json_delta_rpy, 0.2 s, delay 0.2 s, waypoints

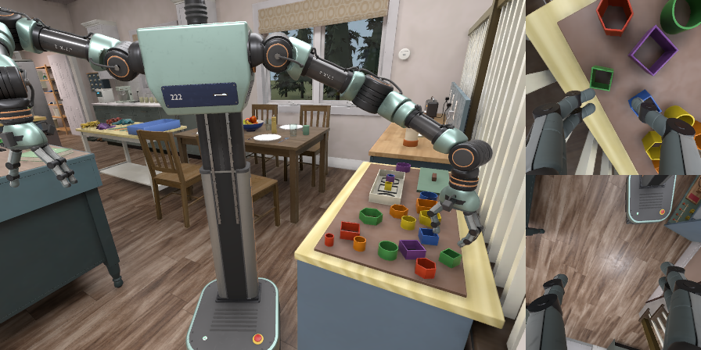R 366 -368 308, 0 0 -100, 0 100 0, 126, tips 0 -75 146, 12 74 147, -12 74 147. L 295 709 83, -1 0 -100, -82 -58 1, 51, tips 0 35 146, 12 -33 147, -12 -33 146. Base. Camera 948 236 534, -93 -7 -36, -5 100 -5

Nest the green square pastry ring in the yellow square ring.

{"right": {"position": {"x": -2.6, "y": 0.7, "z": 1.3}, "rotation": {"roll": -0.1, "pitch": -0.2, "yaw": 0.0}, "index": {"index_x": 0.0, "index_y": -0.1, "index_z": 0.0}, "middle": {"middle_x": 0.0, "middle_y": -0.1, "middle_z": 0.0}}, "left": {"position": {"x": -1.8, "y": 1.1, "z": -0.1}, "rotation": {"roll": 0.1, "pitch": -0.7, "yaw": 0.1}, "thumb": {"thumb_x": 0.0, "thumb_y": -0.3, "thumb_z": 0.0}, "index": {"index_x": 0.0, "index_y": -0.2, "index_z": 0.0}, "middle": {"middle_x": 0.0, "middle_y": -0.4, "middle_z": 0.8}}, "base": {"forward": 15.8, "left": -4.8, "turn_left": -3.1}}
